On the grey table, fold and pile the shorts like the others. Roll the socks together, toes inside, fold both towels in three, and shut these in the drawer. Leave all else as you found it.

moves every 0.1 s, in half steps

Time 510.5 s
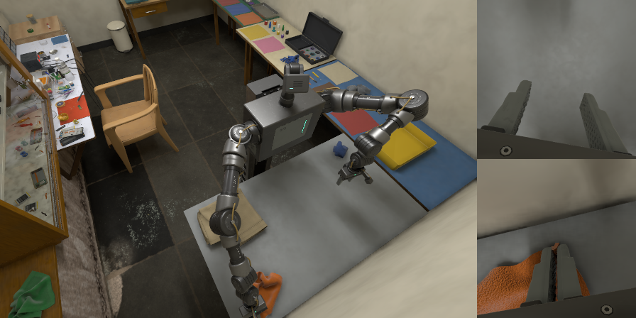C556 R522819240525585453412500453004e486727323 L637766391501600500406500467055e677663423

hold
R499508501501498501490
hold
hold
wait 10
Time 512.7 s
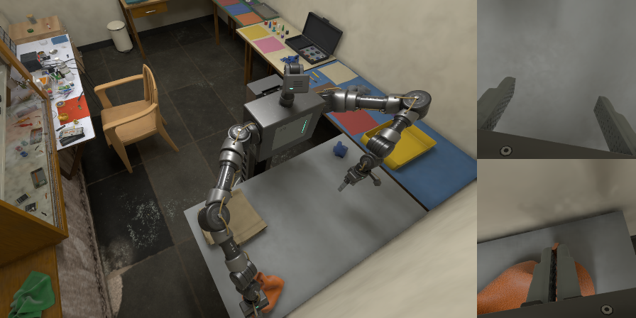C556 R523800244525585453412500452004e476713323 L639767383481597487414477455088e689671433

R505434515499500499500 L504504479488484519500
R505434518499498499500 L504504481486486520500
R506434520499498499500 L501504482486486520500
R508432521499496499500 L501504482485484519500
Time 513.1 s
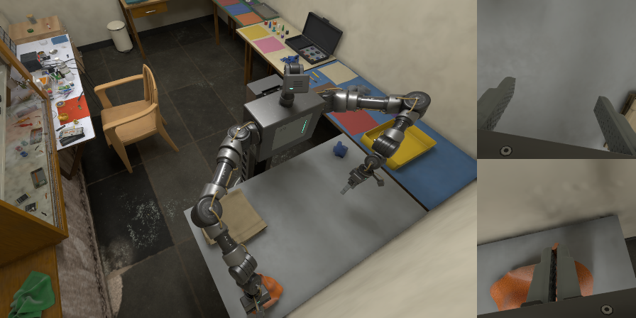C556 R524786248526584453412500452004e470705325 L639768379470592476423462449088e695678440

R512434522499496499500 L502504480485484519500
R511436524497496500500e478460512 L501504482484484520500
R514434526496496499500 L501504482484486520500e524536536
R515434528 L501504482485486519500
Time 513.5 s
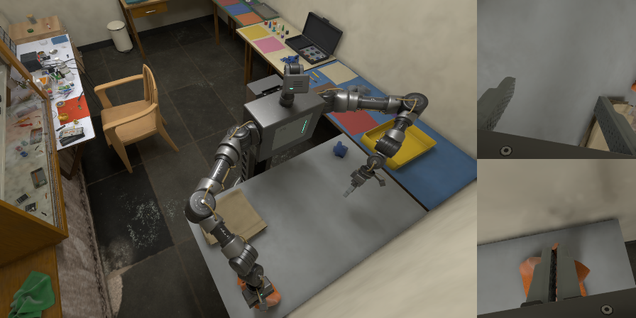C556 R526773253529583451414500449004e464697327 L640769375461584463435446446088e701686447

R515436528499498499500 L499502483486484520500
R515440528499496499500 L499504483486484520500
R515442528499496499500 L499504483485484519500
R516442529497496497500 L499504483485486519500
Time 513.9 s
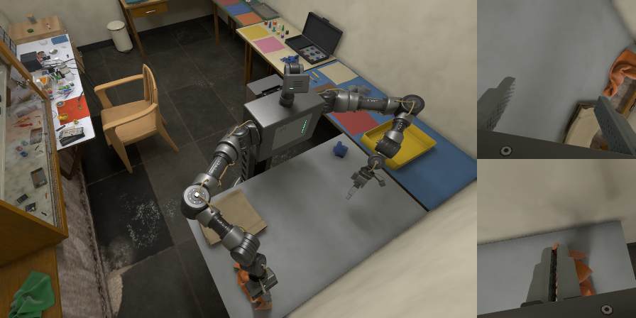C556 R529762258530582451415500448004e461692330 L640769372456576452447435445088e704694453

R521442530496494496500 L498502484482488519500
R521442530494494497500 L498502484479492519500
R521444533494492497500 L498502484478494518500
R522446535494492495500 L498502484479496516500
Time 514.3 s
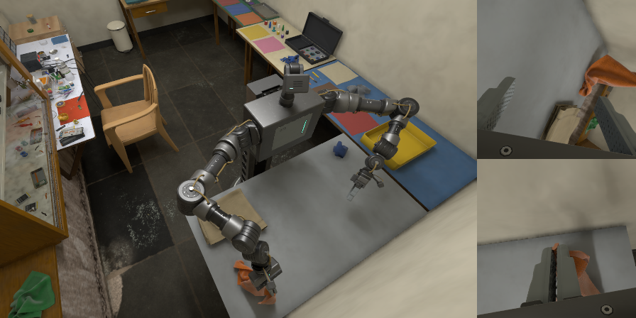C556 R533749265535579449417500444004e458688332 L639770368450561439461421453088e706703459

R525446535494490495500 L498502484479496516500
R527446536494490495500e492474512 L497502486478496518500
R528448537494492495500e493478510 L497502486478496518500
R531448540494492495500e493480510 L498502487478494518500
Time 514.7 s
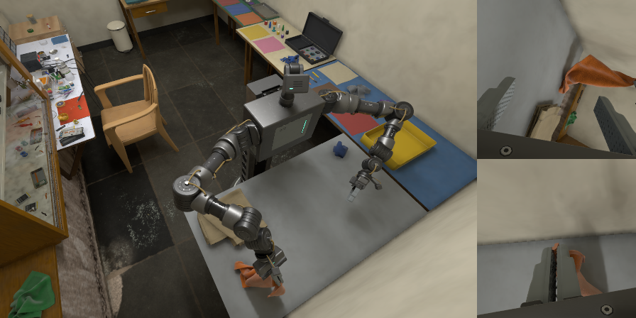C556 R538739272541575448420501440004e455684335 L639770365446545429472411465088e707713463

R531450540493492496500 L498500487479494516500
R532450541493490496500 L497500486478496518500
R532452544494490495500 L497500486478496518500e494542503
R534454543494490495500 L495502487479494516500
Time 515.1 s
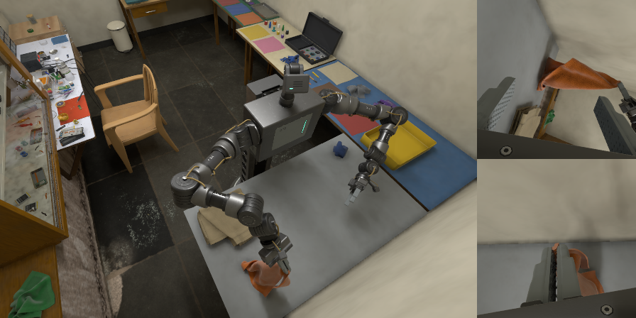C556 R544730280545572447424501435004e454680336 L638771363444530423482405476088e706721465

R535454544494492495500 L497502489478494515500
R535456544494492497500 L497502489478496515500
R531462540494492497500 L498500493482496513500
R524474530497494497500 L498500496488496510500
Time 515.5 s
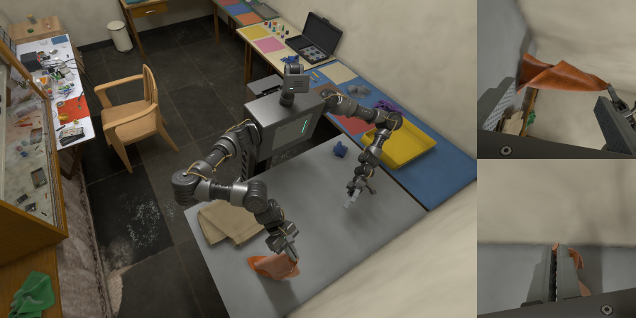C556 R551721289551568446427500431004e456676337 L638771361445512418493401491088e704730465

R513486515 L497500497492498506500
hold
R499500499500498500500
hold
